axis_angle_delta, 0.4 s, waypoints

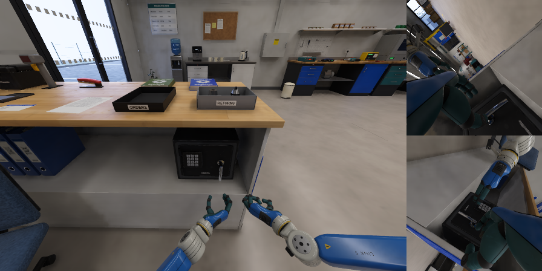R 500 -235 568, 92 -26 -29, 27 96 1, 23, tips 16 20 106, 16 74 108, 6 43 74. L 521 -66 527, 100 0 -8, 0 100 -1, 50, tips 15 -14 124, 21 -79 125, 4 -80 125. Base. Head 0 32. Camera 141 -1 1111, 85 0 -53, 0 -100 0

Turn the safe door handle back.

done
